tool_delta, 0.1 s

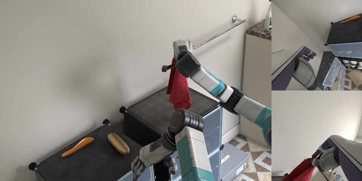R 106 715 1377, -2 71 71, -2 -71 71, 0, tips 15 41 123, 21 53 121, 4 50 124, -12 48 119, -28 49 106. L -27 810 797, 0 100 0, 100 0 -6, 93, tips 15 10 122, 21 -103 119, 4 -105 123, -13 -106 119, -28 -102 98. Camera 1057, -6 54 84, 99 10 0

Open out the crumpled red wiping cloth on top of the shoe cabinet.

R491491493501501499501t501517492i499492497m501493496r500500500 L500501499500500500500
